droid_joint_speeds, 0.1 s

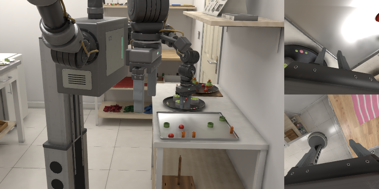R joints -9 131 13 111 -75 38 124, 386 -507 1302, 0 0 -100, 0 -100 0, 110. L joints 85 71 -114 112 -64 -12 84, 378 475 942, 0 0 -100, -70 -72 -1, 36. Torso joints 871. Base. Camera 541 -1146 1521, -24 92 -30, 97 25 2

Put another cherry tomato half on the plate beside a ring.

[0.01, 0.02, 0.00, -0.02, -0.02, 0.03, -0.02, 0.00, 0.04, -0.54, -0.17, 0.33, 0.01, -0.22, 0.83, 0.67, -0.012, 0.000, 0.000, 0.00]
